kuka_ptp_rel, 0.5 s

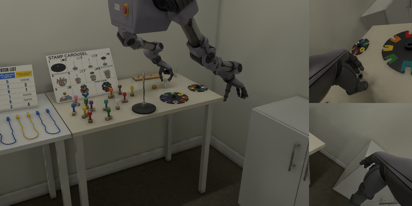R joints 33 -16 36 152 35 -157, 604 17 890, 0 0 -100, 100 0 0, 96, tips 15 -12 123, 26 105 124, 5 106 125, -16 106 122, -40 102 103. L joints 12 33 55 66 -46 -57, 458 516 866, 0 0 -100, -94 35 0, 30, tips 15 -24 124, 23 -70 125, 5 -69 125, -11 -40 66, -27 -37 60. Torso joints 668. Base. Camera -637 -1236 1608, 46 79 -41, 87 -50 1

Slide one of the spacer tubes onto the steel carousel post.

R: PTP_REL {A1 -0.04, A2 0.00, A3 0.06, A4 0.02, A5 0.02, A6 -0.03}
L: PTP_REL {A1 -0.08, A2 -0.07, A3 -0.05, A4 0.04, A5 0.11, A6 -0.10}
L: GRIP(23.3)
L: SET_thumb({thumb_x 0.0, thumb_y -4.7, thumb_z 0.0})
L: SET_index({index_x 0.0, index_y 4.6, index_z -0.1})
L: SET_middle({middle_x 0.0, middle_y 4.2, middle_z -0.1})
